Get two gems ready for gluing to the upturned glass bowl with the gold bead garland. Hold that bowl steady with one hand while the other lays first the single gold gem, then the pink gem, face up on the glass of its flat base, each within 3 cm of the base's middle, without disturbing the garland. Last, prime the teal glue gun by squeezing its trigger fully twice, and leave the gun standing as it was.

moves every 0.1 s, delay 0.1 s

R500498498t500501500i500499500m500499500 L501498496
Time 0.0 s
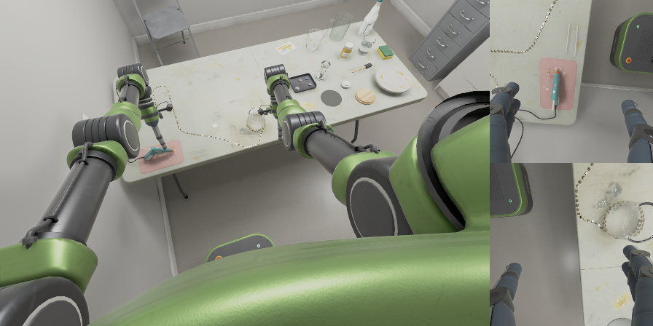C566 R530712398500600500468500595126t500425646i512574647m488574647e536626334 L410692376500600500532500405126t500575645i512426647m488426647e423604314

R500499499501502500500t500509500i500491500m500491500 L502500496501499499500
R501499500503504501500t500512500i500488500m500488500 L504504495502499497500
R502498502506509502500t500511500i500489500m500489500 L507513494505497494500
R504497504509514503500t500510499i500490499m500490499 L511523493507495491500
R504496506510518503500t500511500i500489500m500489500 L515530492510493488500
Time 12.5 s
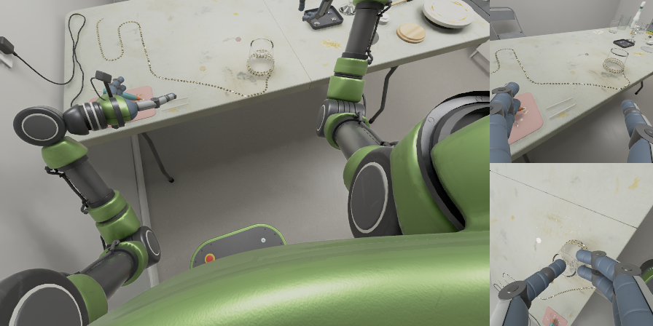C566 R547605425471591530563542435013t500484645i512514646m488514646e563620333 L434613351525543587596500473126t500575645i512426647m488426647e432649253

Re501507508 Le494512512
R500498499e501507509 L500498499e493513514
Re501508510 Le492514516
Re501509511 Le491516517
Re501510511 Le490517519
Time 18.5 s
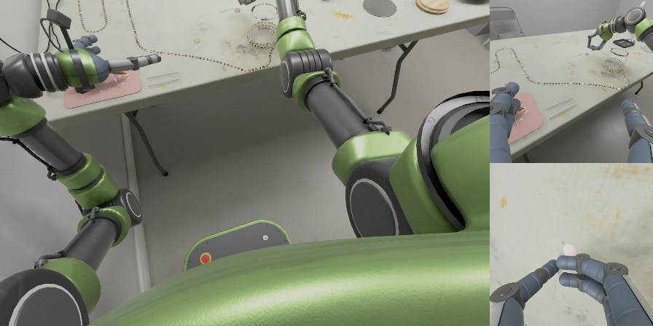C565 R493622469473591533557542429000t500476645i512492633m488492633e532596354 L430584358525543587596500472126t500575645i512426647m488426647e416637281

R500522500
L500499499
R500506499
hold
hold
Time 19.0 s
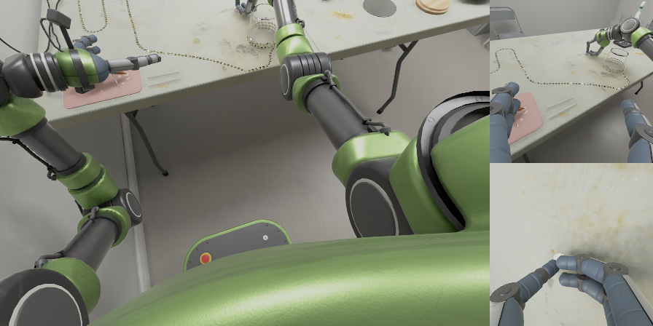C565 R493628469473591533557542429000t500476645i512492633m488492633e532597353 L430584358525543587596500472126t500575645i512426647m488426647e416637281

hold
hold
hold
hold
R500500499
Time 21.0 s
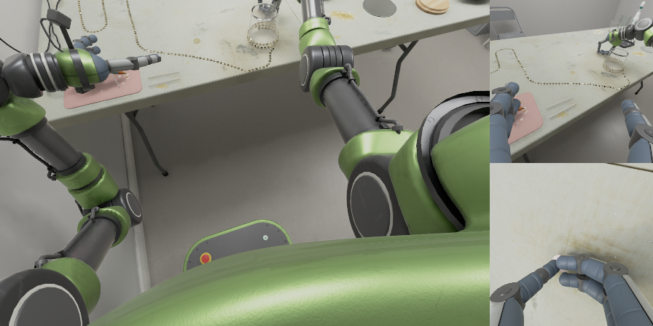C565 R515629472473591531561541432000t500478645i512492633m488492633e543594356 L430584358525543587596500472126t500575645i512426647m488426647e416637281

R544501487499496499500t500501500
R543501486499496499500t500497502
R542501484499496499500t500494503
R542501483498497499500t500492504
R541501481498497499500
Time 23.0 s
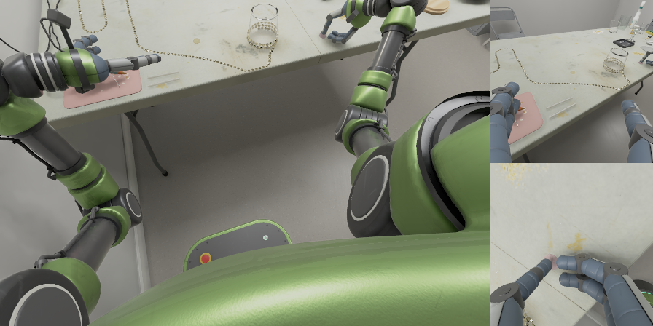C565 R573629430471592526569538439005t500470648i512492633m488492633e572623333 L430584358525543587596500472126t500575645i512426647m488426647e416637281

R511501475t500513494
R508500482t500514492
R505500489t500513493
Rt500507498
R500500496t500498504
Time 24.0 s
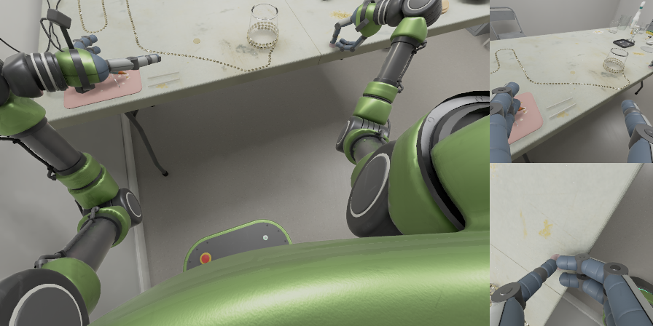C565 R577629423472592525569538439004t500471649i512492633m488492633e574626329 L430584358525543587596500472126t500575645i512426647m488426647e416637281

Rt500502498
Rt500511495
Rt500513494
Rt500516493
Rt500517492
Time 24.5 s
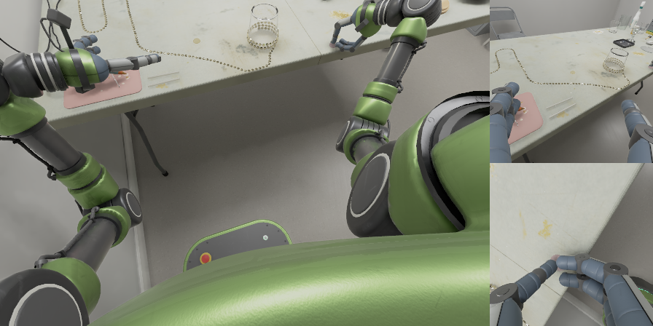C565 R577629422472593525569538438000t500477644i512492633m488492633e574626329 L430584358525543587596500472126t500575645i512426647m488426647e416637281

hold
Rt500505500
Rt500497504
Rt500492506
Rt500486507
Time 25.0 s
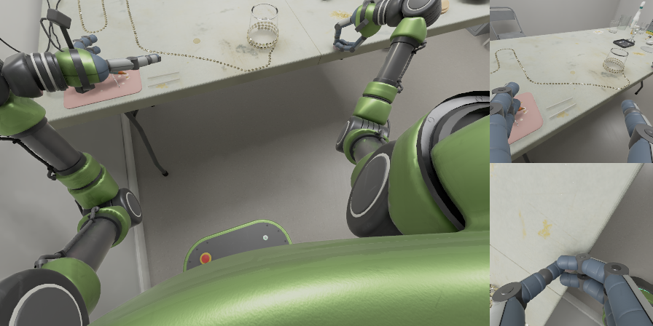C565 R577629422472593525569538438000t500483643i512493634m488493634e574626329 L430584358525543587596500472126t500575645i512426647m488426647e416637281

Rt500483505
Rt500487503
R499495499t500501499
R499488499t500508497
R495478500t500509497
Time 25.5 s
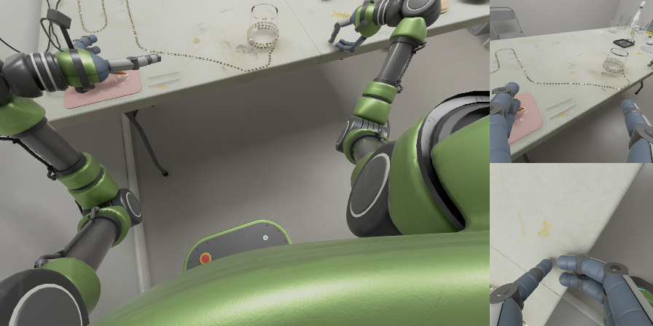C565 R576628422472593525569538438005t500470648i512492633m488492633e574626329 L430584358525543587596500472126t500575645i512426647m488426647e416637281

R487467502t500506498
R475459503
R463456505
R455456506
R451457507
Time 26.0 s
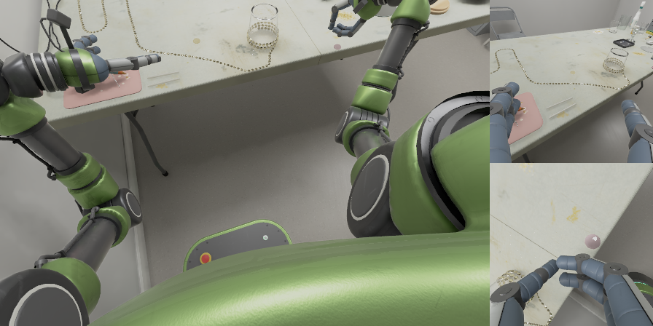C565 R566613424472593525569538438000t500476646i512492633m488492633e571621336 L430584358525543587596500472126t500575645i512426647m488426647e416637281

R448459506
R446462506
R443468505
R439476505501501501500
R436481504
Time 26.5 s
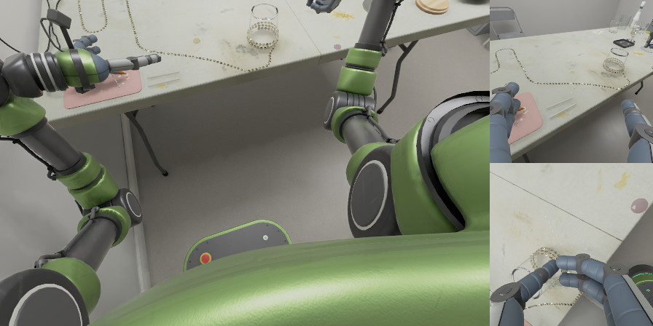C565 R544599427472593525569538438000t500476646i512492633m488492633e560616343 L430584358525543587596500472126t500575645i512426647m488426647e416637281

R435485503501502501500
R435487503501502501500
R434491502
R433495501501501501500
R433501500
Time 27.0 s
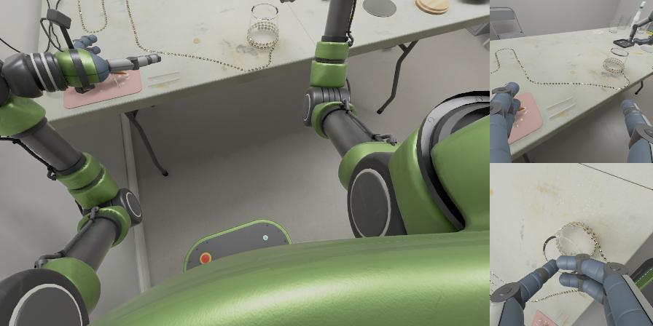C565 R519594428471592526567539437000t500476646i512492633m488492633e548614345 L430584358525543587596500472126t500575645i512426647m488426647e416637281

R433505499
R433508499
R434509498
R435512497
R437517496
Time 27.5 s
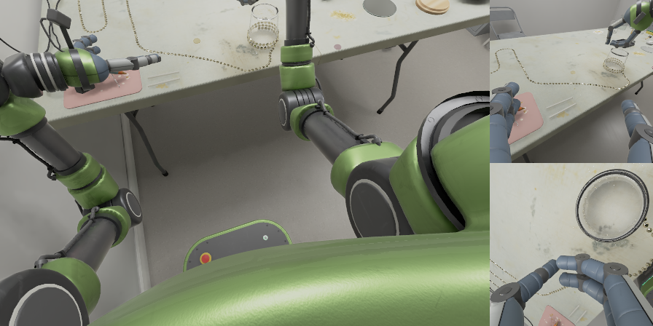C565 R491597428471592527567539437000t500476646i512492633m488492633e533615344 L430584358525543587596500472126t500575645i512426647m488426647e416637281

R441525494
R445532493
R448537491
R453536491
R463530493
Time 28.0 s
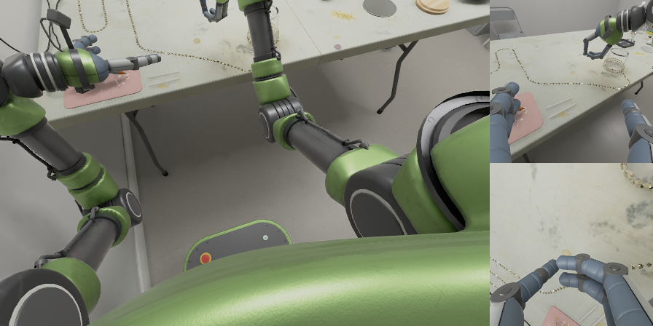C565 R468609426471592527567539437000t500476646i512492633m488492633e521618338 L430584358525543587596500472126t500575645i512426647m488426647e416637281

R474520495
R487511497
hold
hold
hold
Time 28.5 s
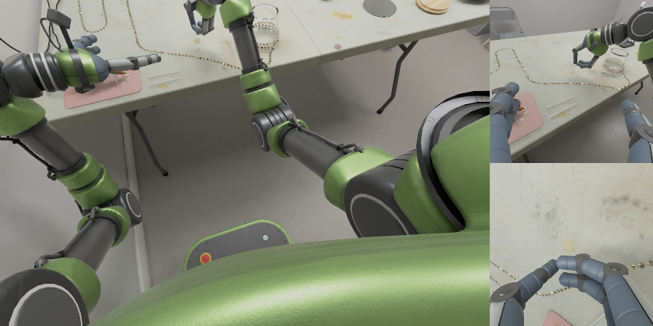C565 R459616424471592527567540437000t500476646i512492633m488492633e516621333 L430584358525543587596500472126t500575645i512426647m488426647e417637281

hold
hold
hold
R501499500
hold
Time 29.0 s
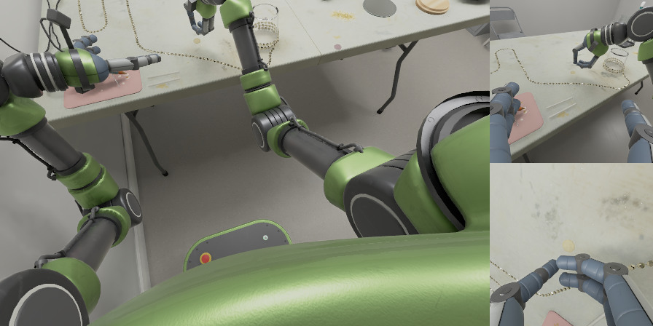C565 R459616424471592527567540437000t500476646i512492633m488492633e516621333 L430584358525543587596500472126t500575645i512426647m488426647e416637281

hold
R500504501
R500511503501500501500
R500522504
R500528505
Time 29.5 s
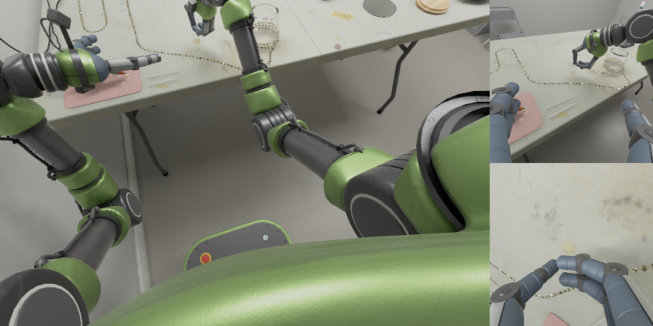C565 R459618425471592527567540437000t500476646i512492633m488492633e517621333 L430584358525543587596500472126t500575645i512426647m488426647e416637281

R500527504
R500521503
R500513501501500500500
hold
hold
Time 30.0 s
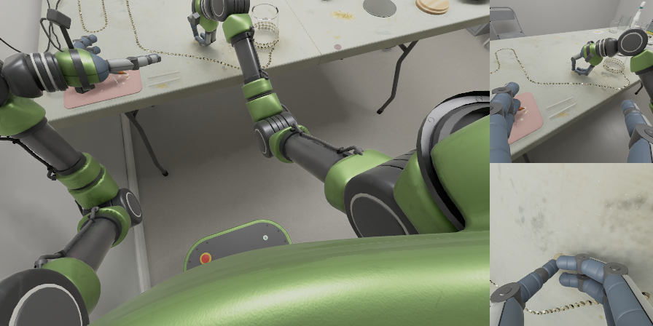C565 R459628427470591528567541437000t500476646i512492633m488492633e518625330 L430584358525543587596500472126t500575645i512426647m488426647e416637281

hold
hold
R501499499
R501500499
R501501499
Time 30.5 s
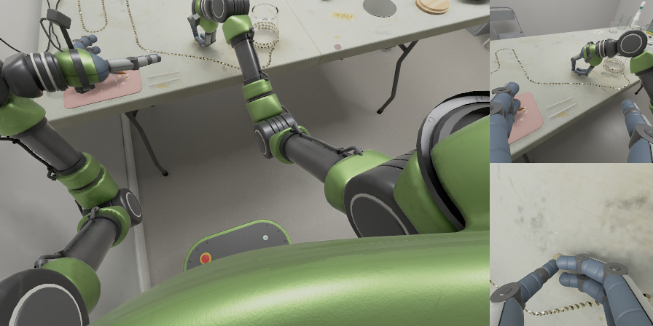C565 R459628427470591528567541438000t500476646i512492633m488492633e518625330 L430584358525543587596500472126t500575645i512426647m488426647e416637281

hold
R500501499
R501501500
R502502502
R504502505500501500500
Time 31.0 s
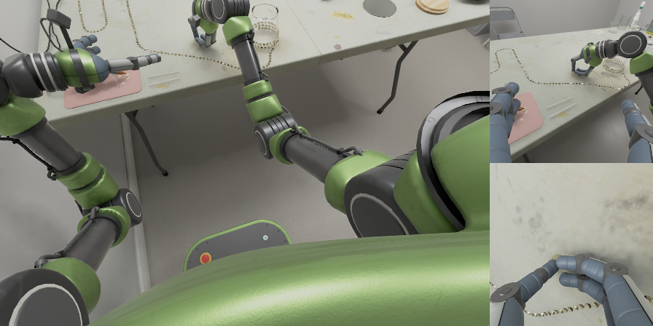C565 R459629427470591528566541438000t500476646i512492633m488492633e518625330 L430584358525543587596500472126t500575645i512426647m488426647e416637281

R507502510500502500500
R510502516499503500500
R514501524499503499500t500501499
R517501530499504499500t500502499
R520501534499505498500
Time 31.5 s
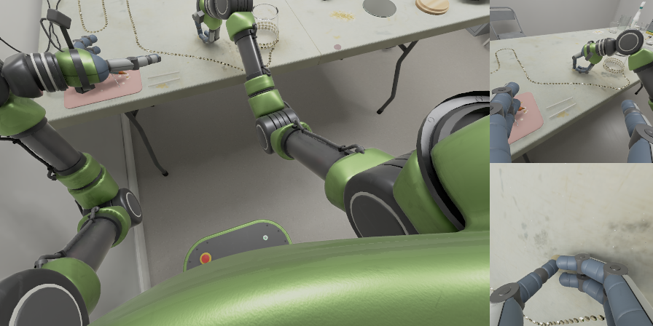C565 R462629433471591529565541435000t500476645i512492633m488492633e519623333 L430584358525543587596500472126t500575645i512426647m488426647e416637281

R522501535498506499500t500502500
R524501535498506499500
R526501534498506499500t500502501
R528502533499507498500t500501501
R531502531499508498500
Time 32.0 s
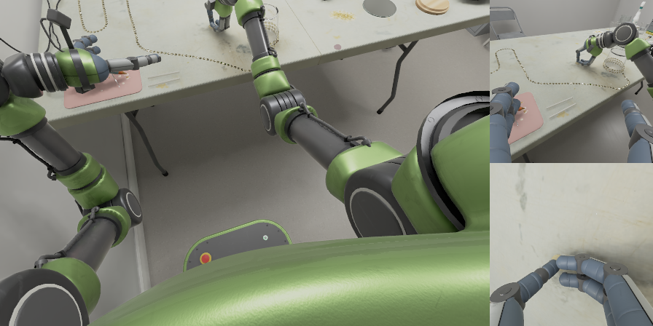C565 R471628447475592529560538430000t500477645i512492633m488492633e521614341 L430584358525543587596500472126t500575645i512426647m488426647e416637281

R532502529499507499500t500500501
R535502527499505499500
R536502526t500501500
R537502524500500499500t500502499
R538502522501497500500t500503498
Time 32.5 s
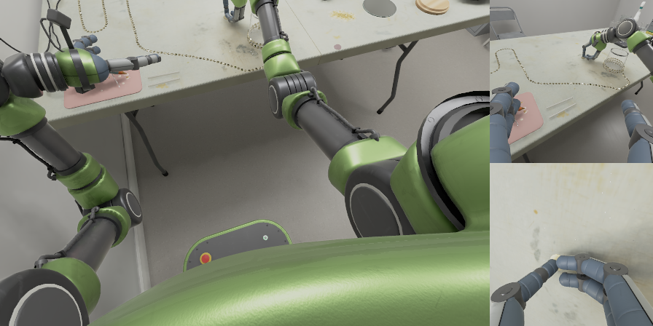C565 R486628460478593530555537425000t500475646i512492633m488492633e527605349 L430584358525543587596500472126t500575645i512426647m488426647e416637281

R539502519501494501500t500504497
R541502516501492501500t500504497
R542501513501491501500t500502498
R543501509501491500500t500500501
R543500505501491500500t500497503
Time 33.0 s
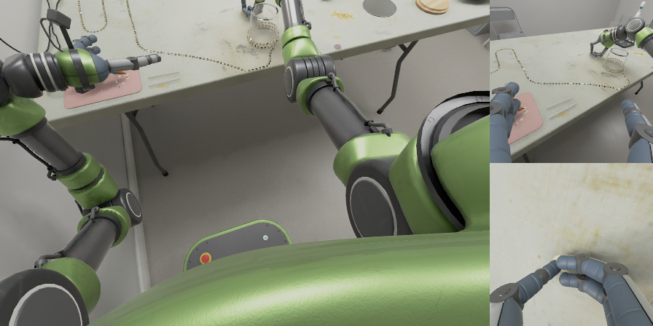C565 R502629467474592529562539432000t500478643i512492633m488492633e537597354 L430584358525543587596500472126t500575645i512426647m488426647e416637281

R543500501500492500500t500495505
R543501498500493500500t500496505
R543501494500495500500
R543501490500496500500t500504500
R542501486t500509495
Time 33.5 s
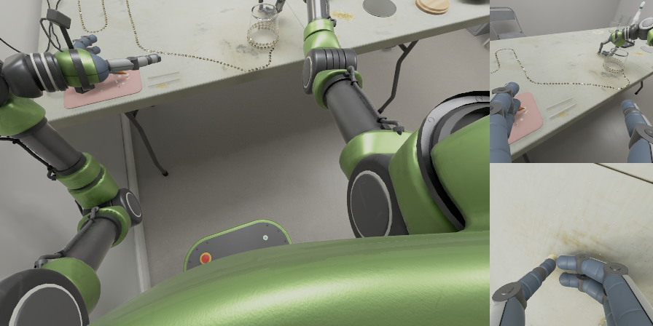C565 R518628468471592527568540438004t500470649i512492633m488492633e545595356 L430584358525543587596500472126t500575645i512426647m488426647e416637281

R541501483499498499500t500509494
R538502479t500506494
R536501476t500506493
R533501472499500499500t500503496
R530500469t500499500
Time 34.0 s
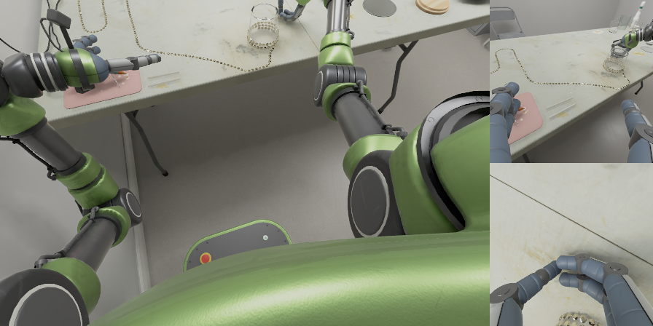C565 R535629459471592526569539439000t500481640i512492633m488492633e555605350 L430584358525543587596500472126t500575645i512426647m488426647e416637281

R527500466t500494506
R524500463t500495507
R522501461t500497506
R519503460t500497505
R518503460t500501503
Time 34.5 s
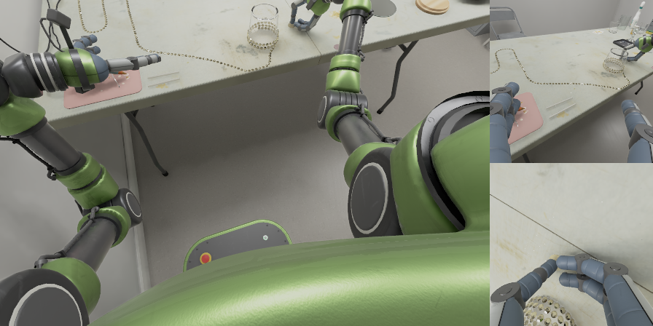C565 R545628445471592527569539439003t500471649i512492633m488492633e559618341 L430584358525543587596500472126t500575645i512426647m488426647e416637281

R516502459t500506499
R515502458498500499500t500513494
R514502458t500509495
R512502459t500505494
R511502462t500504494
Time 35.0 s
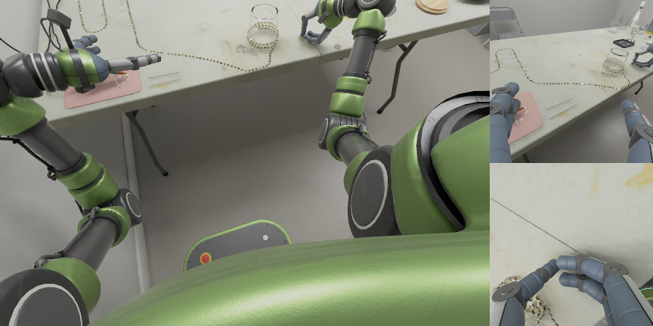C565 R551628430472592527569539439000t500477646i512492633m488492633e562627333 L430584358525543587596500472126t500575645i512426647m488426647e416637281

R507501473t500503494
R504500485t500500498
Rt500496504
hold
R499499499t500496506
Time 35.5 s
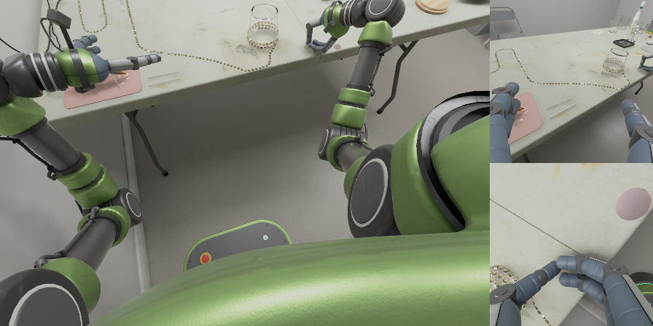C565 R554629421472592525569538439000t500476644i512492633m488492633e562632327 L430584358525543587596500472126t500575645i512426647m488426647e416637281

Rt500497506
hold
Rt500502503
Rt500506499
R500501498t500509494
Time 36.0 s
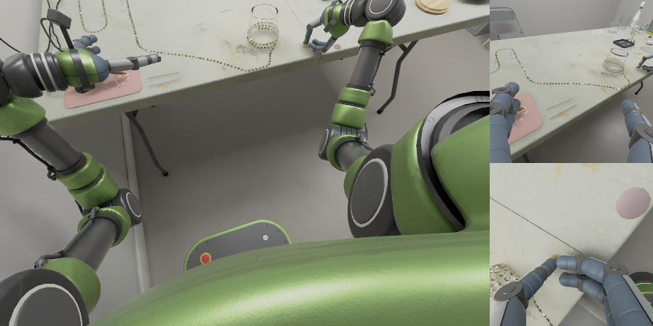C565 R554628421472592526569538439002t500473650i512492633m488492633e563632327 L430584358525543587596500472126t500575645i512426647m488426647e416637281

R501499491499500500500t500503495
R502498484t500499494
R503498483t500498494
R502499486t500499499
R502500492t500500503
